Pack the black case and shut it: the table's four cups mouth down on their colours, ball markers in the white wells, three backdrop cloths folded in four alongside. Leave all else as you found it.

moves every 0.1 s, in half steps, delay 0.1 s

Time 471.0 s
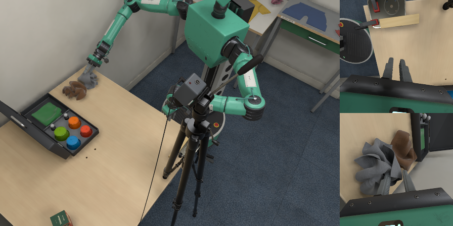C554 R388837561450556434467417455031e462762666 L531799452501600500424500435016e618726426

R504500501500500500497
R504502501500500500492
R504502501
R504500501500500500495
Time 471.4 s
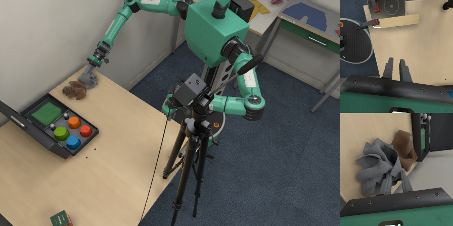C554 R389838561450556434466417455023e462763666 L531799452501600500424500435016e618726426

R503502503
R503502503500500502496
R503502503
R503502503500500500496
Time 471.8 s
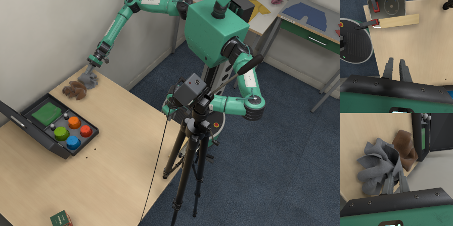C554 R389839561450556433467417455014e462764666 L531799452501600500424500435016e618726426

R504502501
R504502501500502500497
R504502501
R503502503500500500504
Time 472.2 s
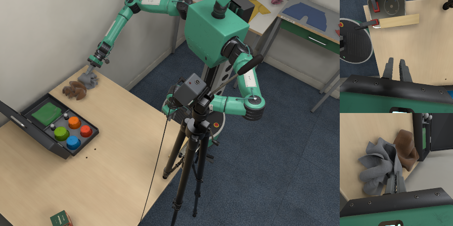C554 R389840561450556434466417456003e463765667 L531799452501600500424500435016e618726426

hold
hold
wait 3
R504498501500500500495
hold
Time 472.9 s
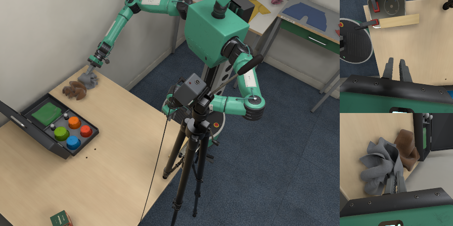C554 R389840562450556434466417455002e463765667 L531799452501600500424500435016e618726426

R502498500
hold
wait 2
R504486499502502499500
R505474497505502495500
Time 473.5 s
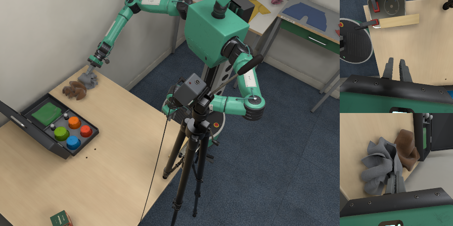C554 R389840562450556434466417455002e462764667 L531799452501600500424500435016e618726426

R505462495509504490500e481450487
R505454495511504488500
R507450496514504487500
R507448496514504487500
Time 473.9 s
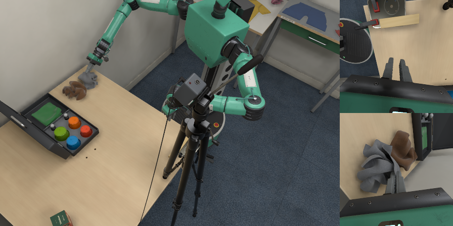C554 R390832561452563439460423451002e459753665 L531799452501600500424500435016e618726426

R510448494512504486500
R510450494512506486500
R510448494514506487500
R511442490514506485500
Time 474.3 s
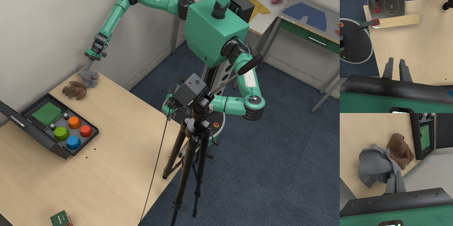C554 R391822560457573447450432447002e458745664 L531799452501600500424500435016e618726426

R513438489514508485500e490462481
R515438489514508485500
R515436489514508485500
R516436487514508485500
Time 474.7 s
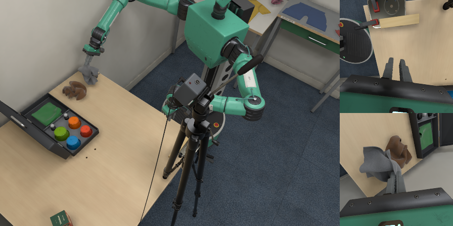C554 R394810558463582456441443443002e456738661 L531799452501600500424500435016e619727426

R516436487514508485500
R516438487514508485500
R521436483514508487500
R526436480512508486500
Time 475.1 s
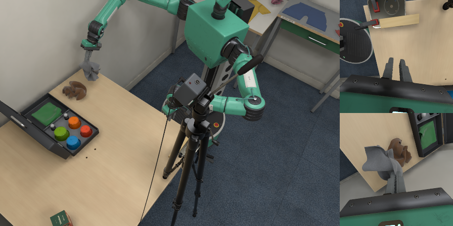C554 R397797555470589467432456442002e454731655 L531799452501600500424500435016e619727426

R531434475511508488500 L499500504503500505500
R536432472511508488500e492464457 L497502505508498508500
R541432469509508488500e493458453 L494504509513496514500
R541434467509508488500 L489506510516496517500
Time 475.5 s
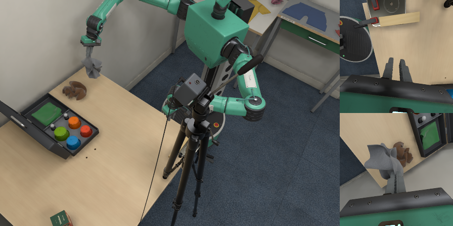C554 R403783549476594476425466443002e453724647 L530799453497600504424500435016e621727425

R541436467509506490500 L489510512516496518500
R541434467509506490500 L489506512516496518503
R541436467511508488500 L488506514518496519500
R546440464511508488500 L489504512518496519500
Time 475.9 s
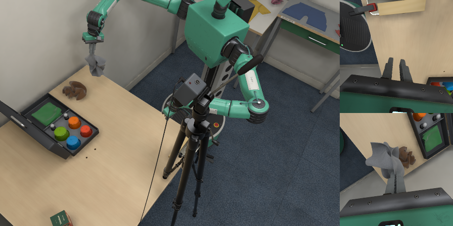C554 R412770542483597483420476445002e453717638 L527801455484597515426498432019e627732425

R551450459509506490500 L489506510518496519500
R559456453508504492500 L489504512518496519500
R566464449508504492500 L489506512518496519500
R572470444506504491500e508474436 L489504512516496518500
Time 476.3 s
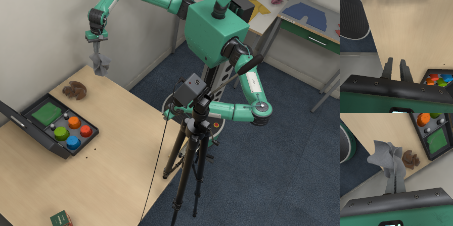C554 R423760533489599490417486447002e453711627 L524802457471592527428498430019e632736425

R572476444506504493500 L489504512516496518500
R571478446506502493500 L489504512518496519500
R573476446506502491500 L489502510518496519500
R574476444506502491500 L487502511518496519503
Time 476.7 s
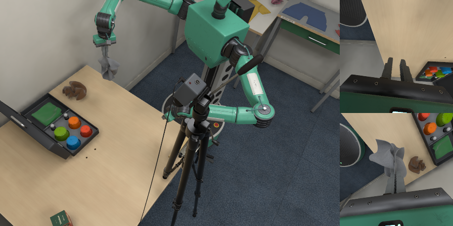C554 R438755521494600495415493448002e456707614 L522804459458583537431497428019e636741426

R574478444508504494500 L487502511516496518500
R571482446506504493500 L489504512516496518500
R566488451 L491504512518496519500
R560494457500500498500e519488449 L489502512518496519500
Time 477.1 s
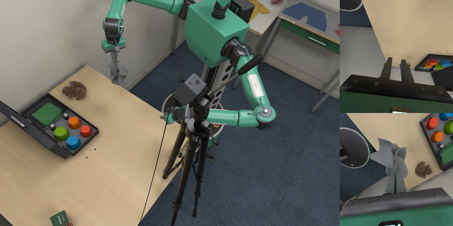C554 R453751509500600500413500450002e459704601 L519805461447572545433497426022e640745426

R557496461 L489502512516496518500
R559496461 L489500512516496518500
R557498461 L489502510516496518500
R557498461 L489502510518496519500
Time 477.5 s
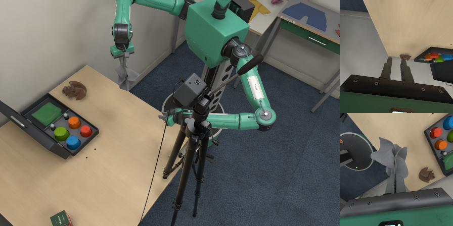C554 R465751499500600500414500450002e463702592 L517806463437558552435498424022e642751427

R557498461 L489502512518496519500
R555498462 L489502512516496518500
R547498469 L491500510513496514500
R537500476 L494500507510496511500
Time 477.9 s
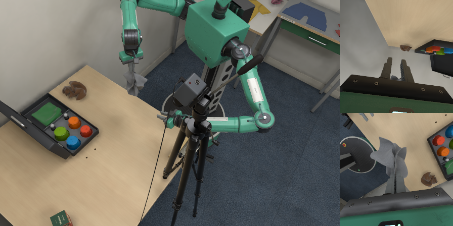C554 R476751491500600500413500450002e467701583 L514807465429542556437499422022e643758429

R519498490 L497498505506498508500e498510501
R506498500
L499496504500500500500
hold
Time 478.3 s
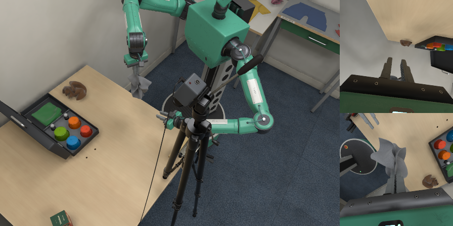C554 R480751488500600500413500450002e468701581 L514807465427537557439500421022e643759429

hold
hold
hold
R499498506
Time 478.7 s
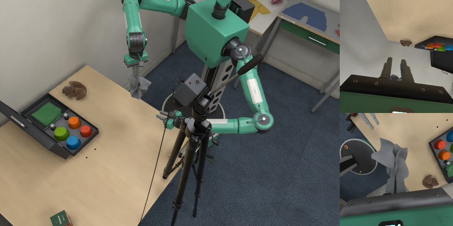C554 R480751488500600500414500450002e468701581 L514807465427537557439500421022e644759429

hold
R499498506
L501498502
hold
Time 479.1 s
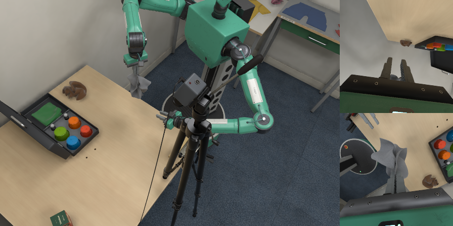C554 R480751488500600500414500450002e468701581 L514807465427537557439500421022e644759429

hold
hold
hold
hold
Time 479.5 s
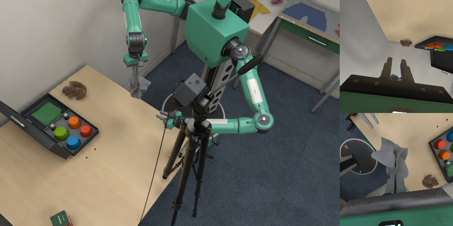C554 R480751488500600500414500450002e468701581 L514807465427537557439500421022e644759429

hold
hold
hold
hold
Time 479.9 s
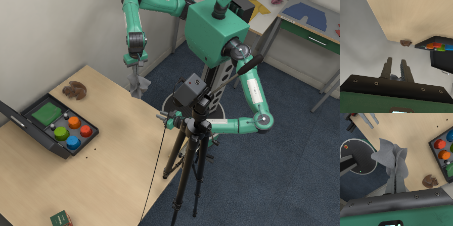C554 R480751488500600500414500450002e468701581 L514807465427537557439500421022e644759429

hold
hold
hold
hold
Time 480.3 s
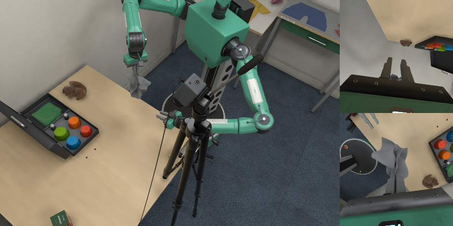C554 R480751488500600500414500450002e468701581 L514807465427537557439500421022e644759429

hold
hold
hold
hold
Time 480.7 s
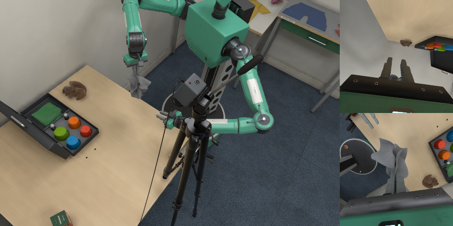C554 R480751488500600500414500450002e468701581 L514807465427537557439500421022e644759429

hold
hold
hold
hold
L500494502
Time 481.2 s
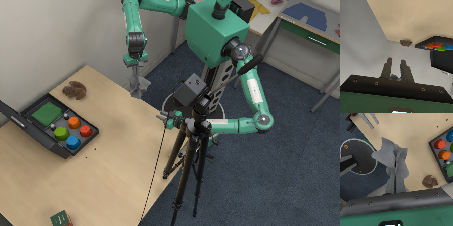C554 R480751488500600500414500450002e468701581 L514807465427537557439500421022e644759429

L500478502501500502500
L498458501
L496434501503500505500
L494416499504500507500
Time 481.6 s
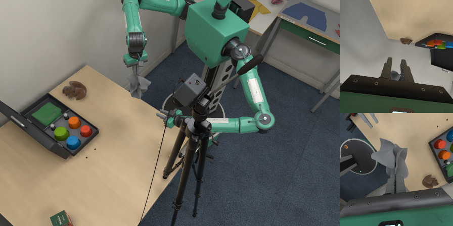C554 R480751488500600500414500450002e468701581 L513799465426535557439500421022e645757429

L494408499506500508500
L494408499506500508500
L494408499506500508500
L494412499506500508500
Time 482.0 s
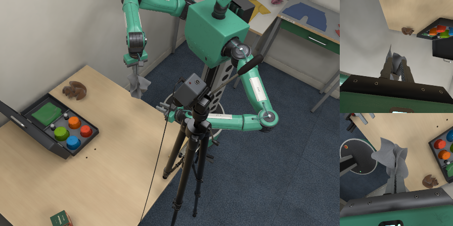C554 R480751488500600500414500450002e468701581 L512780464424529559439500421022e647753429

L494426500504500507500
L496442501502500507500
L498468501
L500486502
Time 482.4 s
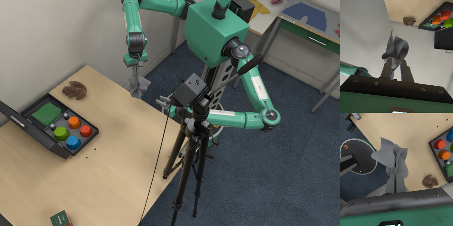C554 R480751488500600500414500450002e468701581 L511768463423524559439500421022e647751428

hold
hold
L499496504504498493500
L497492503505494487500
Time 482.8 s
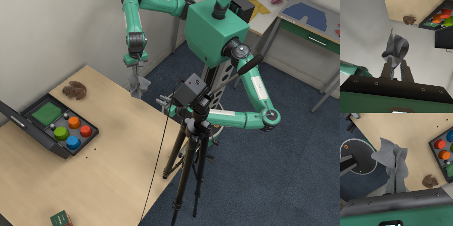C554 R480751488500600500414500450002e468701581 L511768463423525559439502421022e647750428

L493488502507490479500e485470494
L491488502509488473500e485458492
L491486504510486469500e479458493
L492488506512486470500
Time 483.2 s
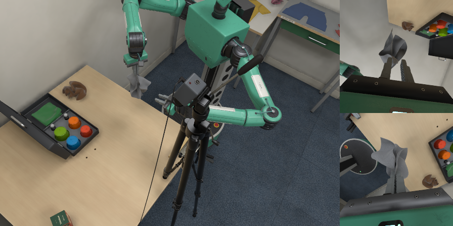C554 R480751488500600500414500450002e468701581 L509766463424535555447517417022e644743427

L492486506512486470500
L493486504512488470500
L493486504509488471500
L493488504509486471500
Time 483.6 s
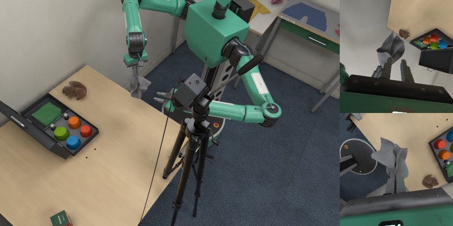C554 R480751488500600500414500450002e468701581 L508764464428546551461534414022e640736426

L495486505510486469500
L495486505512486470500
L493486504512488470500
L493486504510488469500
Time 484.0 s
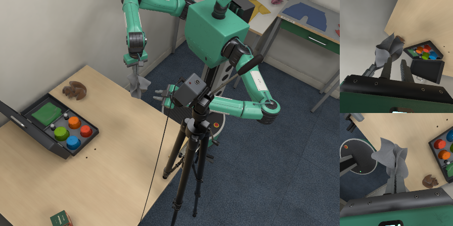C554 R480751488500600500414500450002e468701581 L506762464434558549478547415022e635729426

L494486507509488471500
L494488507511486472500e465468501
L494490509511486472500e462466503
L491490510509488473500
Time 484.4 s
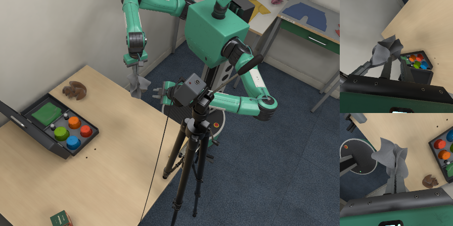C554 R480751488500600500414500450002e468701581 L505759465443567548498557418022e629723426

L486492513504494483500
L481494518
L478498521
L478500523500500500500
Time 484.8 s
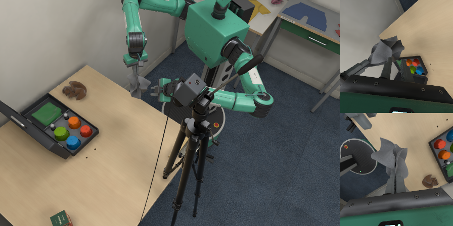C554 R480751488500600500414500450002e468701581 L501759467447570548504558419022e623719427

L481500520
L486500515
L492498508
hold
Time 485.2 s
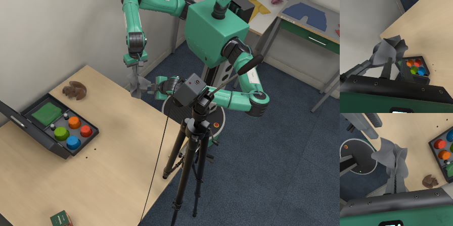C554 R479751488500600500414500450002e468701581 L498759470447570548505558419022e619719427

hold
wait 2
L499502506
L496506509
L493508511
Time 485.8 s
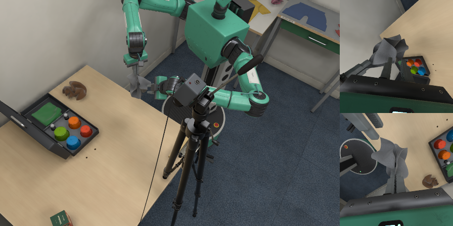C554 R480751488500600500414500450002e468701581 L497759470447570548504559419022e618719427

L493510513
L492510515
L492510515
L491510512
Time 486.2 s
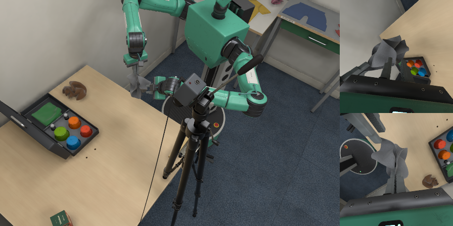C554 R480751488500600500414500450002e468701581 L496762472447570548504559419022e616720427

L491512512
L493510513
L495508511
hold
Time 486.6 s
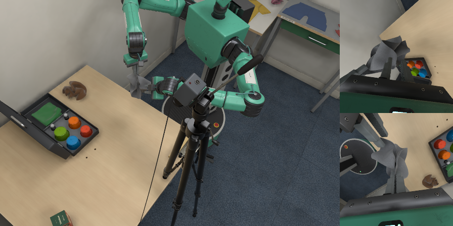C554 R479751488500600500414500450002e468701581 L494764474447570548504558419022e614720427

hold
hold
L501498502500500502478
hold
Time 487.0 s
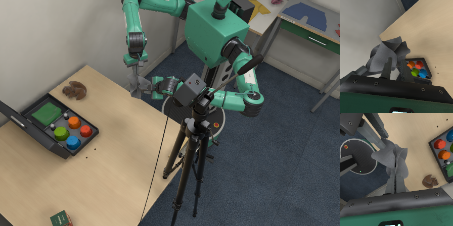C554 R480751488500600500414500450002e468701581 L494765474447570548504558419012e614720427

hold
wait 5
L501500502
L500504500
L501506496
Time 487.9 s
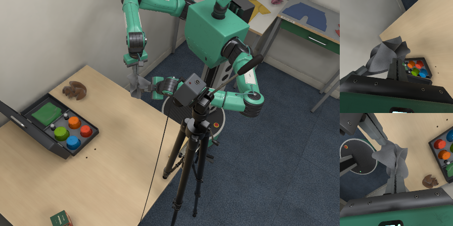C554 R480751488500600500414500450002e468701581 L494765474446570548504558419002e614721427

L501508496
L503508497
L503508497
L503508495
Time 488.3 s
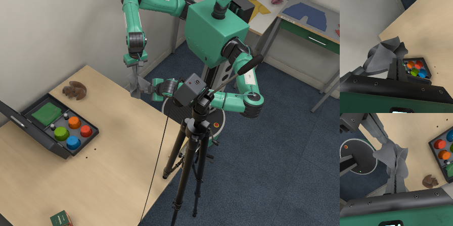C554 R480751488500600500414500450002e468701581 L494767473446570548504558419002e615722427

L501508496
L501508496
L503508497
L503508495
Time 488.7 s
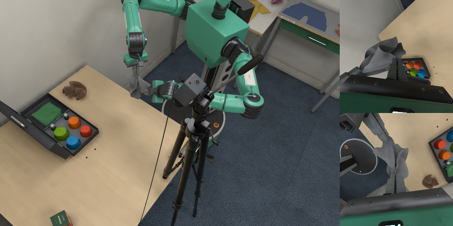C554 R480751488500600500414500450002e468701581 L494769472446569548504559419002e615723426

L503508495
L503510495
R501498504 L501498504500500500500
hold
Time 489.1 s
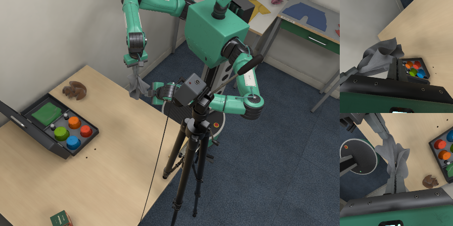C554 R480751488500600500414500450002e468701581 L494771470446569548503559419002e616724426

L501496504499500498500
hold
hold
hold
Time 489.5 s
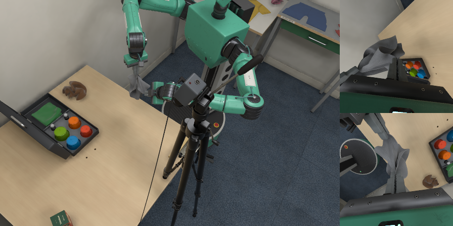C554 R480751488500600500414500450002e468701581 L494770471446569548504559419002e615724426

hold
hold
hold
hold
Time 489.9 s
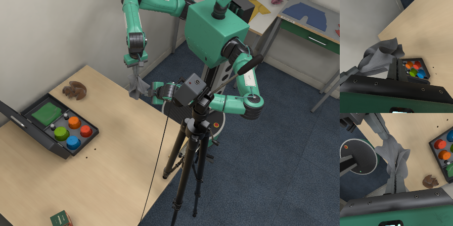C554 R480751488500600500414500450002e468701581 L494770471446569548504559419002e615724426

hold
hold
hold
hold
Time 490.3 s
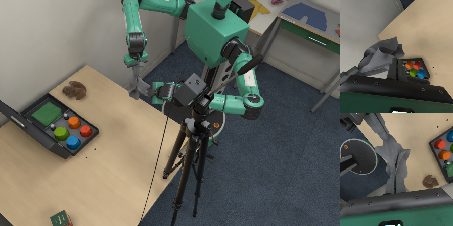C554 R480751488500600500414500450002e468701581 L494770471446569548504559419002e615724426

hold
hold
hold
hold
